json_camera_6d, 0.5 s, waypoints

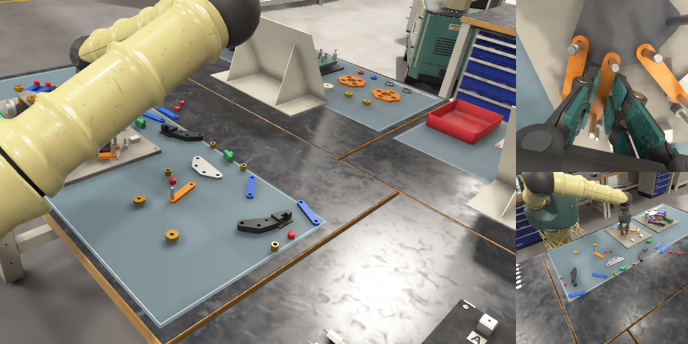R -407 -77 1176, -9 83 54, -24 -55 80, 17. Base. Camera 648, 9 -84 -54
{"arm": {"position": [-0.407, -0.077, 1.176], "rotation": [-0.967, 0.061, -0.246, -0.239, -0.547, 0.802], "gripper": 0.017}, "base": [0.000, 0.000, 0.000]}

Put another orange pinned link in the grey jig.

{"arm": {"position": [-0.407, -0.074, 1.178], "rotation": [-0.967, 0.060, -0.246, -0.238, -0.547, 0.802], "gripper": 0.032}, "base": [0.000, 0.000, 0.000]}
